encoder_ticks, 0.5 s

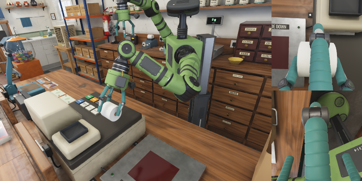R joints 152 -6 -127 53 -19 104 -134, 413 28 1321, 0 0 -100, 0 -100 0, 102. L joints 59 72 -22 93 -127 107 -106, 482 565 1144, 38 37 -85, 91 -31 27, 66. Torso joints 743. Camera 371 1058 1472, 1 -89 -46, -100 3 -8
3782,1975,602,2651,1836,3231,525,102,2723,2870,1792,3102,608,3264,843,66,743

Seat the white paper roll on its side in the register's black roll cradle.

3783,1977,602,2659,1836,3227,527,102,2946,2676,1634,2773,380,3066,711,56,745
